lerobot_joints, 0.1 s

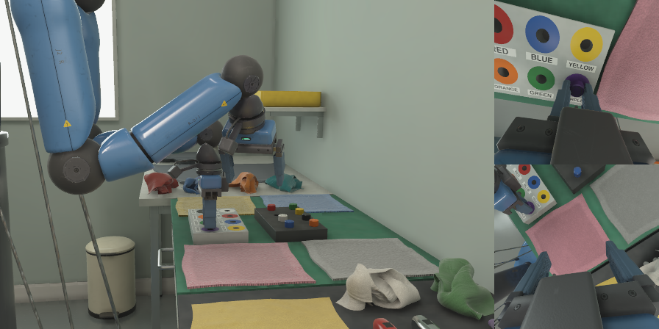R joints -4 0 125 26 -109 -49, 444 -99 1004, 20 42 -88, 90 -43 0, 94. L joints -17 -7 109 0 -101 17, 376 126 849, 0 0 -100, 1 -100 0, 23. Torso joints 748. Base. Camera 246 -1070 1181, 18 97 -15, 98 -18 1
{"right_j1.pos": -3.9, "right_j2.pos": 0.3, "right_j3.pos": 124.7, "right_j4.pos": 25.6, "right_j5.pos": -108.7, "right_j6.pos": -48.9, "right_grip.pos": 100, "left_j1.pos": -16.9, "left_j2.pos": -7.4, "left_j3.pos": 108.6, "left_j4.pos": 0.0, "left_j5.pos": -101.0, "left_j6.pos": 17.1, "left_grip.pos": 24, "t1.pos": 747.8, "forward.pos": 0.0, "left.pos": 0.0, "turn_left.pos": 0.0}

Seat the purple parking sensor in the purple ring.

{"right_j1.pos": -3.9, "right_j2.pos": 0.3, "right_j3.pos": 124.6, "right_j4.pos": 25.6, "right_j5.pos": -108.6, "right_j6.pos": -49.0, "right_grip.pos": 100, "left_j1.pos": -17.0, "left_j2.pos": -7.3, "left_j3.pos": 108.2, "left_j4.pos": 0.0, "left_j5.pos": -100.8, "left_j6.pos": 17.2, "left_grip.pos": 0, "t1.pos": 747.9, "forward.pos": 0.0, "left.pos": 0.1, "turn_left.pos": 0.0}
